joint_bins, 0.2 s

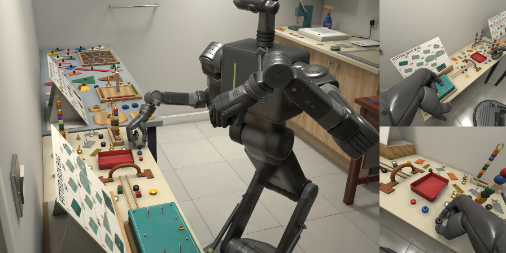R joints -35 22 43 119 61 -63 2, 252 -435 17, 14 37 -92, 94 -35 0, 9, tips 15 27 125, 16 59 127, 7 43 74, -10 40 66, -22 39 59. L joints 75 52 -39 99 103 -91 15, 429 202 375, -27 -28 -92, -76 65 2, 29, tips 15 -16 124, 15 -78 125, 6 -44 74, -10 -41 66, -22 -39 59. Torso joints 343. Base. Camera 1232 872 826, -64 -65 -41, -71 70 1

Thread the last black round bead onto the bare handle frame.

128 128 129 129 128 128 128 0 128 134 126 129 122 124 128 128 126 128 128 126 128 128 126 128 128 128 128 128 128 128 78 128 128 128 128 128 128 128 128 128 128 128 128 128 128 128 128 128 128 128
